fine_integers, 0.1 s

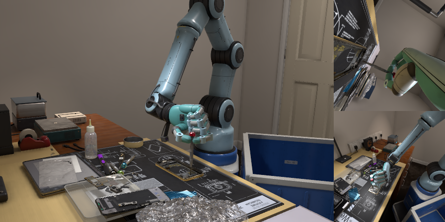R 281 513 110, -9 99 -14, -100 -9 4, 0, tips 22 45 127, 23 64 129, 8 53 75, -12 51 67, -26 49 61. Camera 180 1314 361, 21 -96 -21, -98 -21 2
28058,51343,11016,-13611,12983,12344,0,2176,4522,12703,2322,6408,12943,783,5323,7474,-1166,5145,6661,-2588,4937,6061

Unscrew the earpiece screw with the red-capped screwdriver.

27842,51387,10902,-15340,11729,13799,0,2485,5830,12033,2523,4919,11954,783,5275,7515,-1178,5167,6624,-2499,4850,6097
